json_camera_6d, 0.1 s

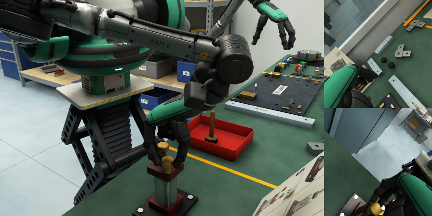R 9 95 507, 2 92 40, -88 -17 44, 21, tips 15 26 125, 24 62 125, 6 61 126, -9 40 66, -21 39 60. L 366 -218 925, 3 92 40, -66 -28 70, 96, tips 15 12 123, 21 -106 124, 4 -106 125, -12 -107 122, -28 -104 102. Base. Camera 435, -2 -92 -40
{"right": {"position": [0.009, 0.095, 0.507], "rotation": [-0.471, 0.359, -0.806, -0.882, -0.169, 0.441], "gripper": 0.021, "thumb": [0.015, 0.026, 0.125], "index": [0.024, 0.062, 0.125], "middle": [0.006, 0.061, 0.126], "ring": [-0.009, 0.040, 0.066], "little": [-0.021, 0.039, 0.060]}, "left": {"position": [0.366, -0.218, 0.925], "rotation": [-0.753, 0.279, -0.596, -0.658, -0.282, 0.698], "gripper": 0.096, "thumb": [0.015, 0.012, 0.123], "index": [0.021, -0.106, 0.124], "middle": [0.004, -0.106, 0.125], "ring": [-0.012, -0.107, 0.122], "little": [-0.028, -0.104, 0.102]}, "base": [0.000, 0.000, 0.000]}

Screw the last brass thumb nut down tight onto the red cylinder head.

{"right": {"position": [0.009, 0.096, 0.507], "rotation": [-0.744, 0.286, -0.604, -0.667, -0.283, 0.689], "gripper": 0.003, "thumb": [0.016, 0.036, 0.123], "index": [0.023, 0.055, 0.124], "middle": [0.006, 0.059, 0.124], "ring": [-0.009, 0.041, 0.063], "little": [-0.021, 0.039, 0.057]}, "left": {"position": [0.366, -0.217, 0.924], "rotation": [-0.753, 0.279, -0.596, -0.658, -0.282, 0.698], "gripper": 0.096, "thumb": [0.015, 0.012, 0.123], "index": [0.021, -0.106, 0.124], "middle": [0.004, -0.106, 0.125], "ring": [-0.012, -0.107, 0.122], "little": [-0.028, -0.104, 0.102]}, "base": [0.000, 0.000, 0.000]}
